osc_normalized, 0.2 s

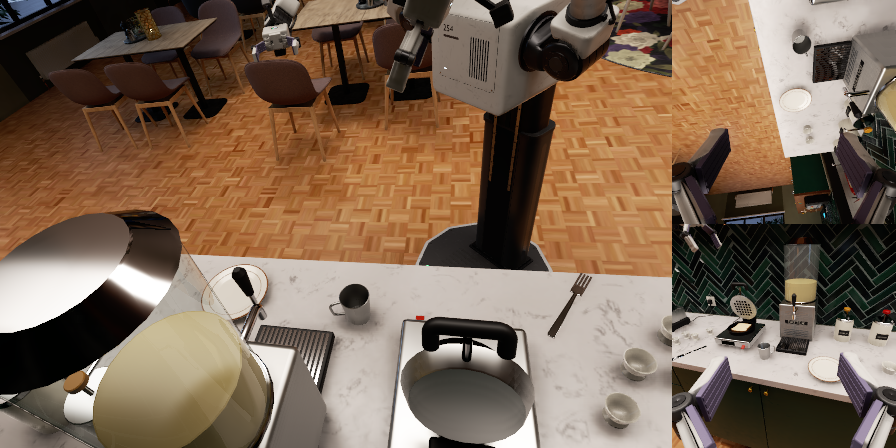R 544 -284 422, 49 87 -7, 87 -49 2, 96. L 566 289 524, 31 -25 -92, 79 60 11, 96. Camera 925 756 789, -28 -68 -68, -83 53 -19

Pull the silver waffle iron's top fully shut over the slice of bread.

[0.002, 0.003, 0.000, 0.000, 0.000, 0.000, -1.00, 0.090, 0.203, -0.073, 0.280, -0.119, -0.485, -1.00]
